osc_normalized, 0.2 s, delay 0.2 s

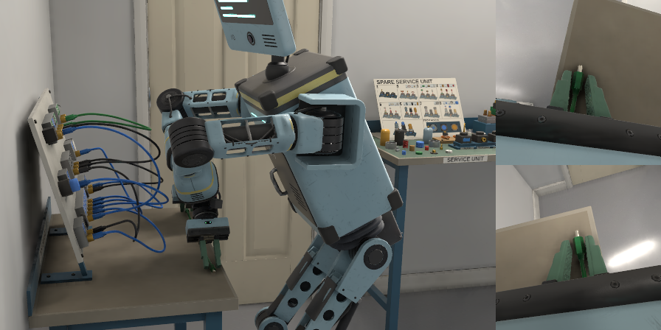R 326 -309 18, 0 -71 -70, -100 1 -1, 21. L 330 194 18, 0 71 -71, 100 0 0, 21. Base. Camera 611 1815 674, -22 -95 -23, -97 22 1

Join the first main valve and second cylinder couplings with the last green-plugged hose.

[0.000, 0.000, -0.002, -0.001, 0.000, -0.007, 0.62, 0.000, 0.000, 0.000, 0.000, 0.000, 0.000, 0.61, 0.000, 0.000, 0.000]
